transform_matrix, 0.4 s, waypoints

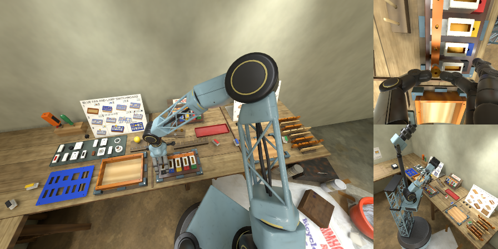R 181 580 82, -2 -2 -100, -70 -71 2, 16, tips 0 -21 158, 30 95 176, 0 19 161, -30 95 176. Base. Head 35 52. Camera 1 254 863, 50 35 -79, 58 -82 0
matrix: 0.713 -0.701 -0.017 0.181 -0.701 -0.713 -0.017 0.580 0.000 0.024 -1.000 0.082; gripper: 0.016; thumb: 0.000 -0.021 0.158; index: 0.030 0.095 0.176; middle: 0.000 0.019 0.161; ring: -0.030 0.095 0.176
base: 0.000 0.000 0.000
head: 0.616 0.909

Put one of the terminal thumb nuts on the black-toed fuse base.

matrix: 0.713 -0.701 -0.018 0.181 -0.701 -0.713 -0.018 0.580 0.000 0.026 -1.000 0.080; gripper: 0.001; thumb: 0.000 -0.018 0.156; index: 0.030 0.100 0.174; middle: 0.000 0.014 0.158; ring: -0.030 0.101 0.173
base: 0.000 0.000 0.001
head: 0.613 0.909
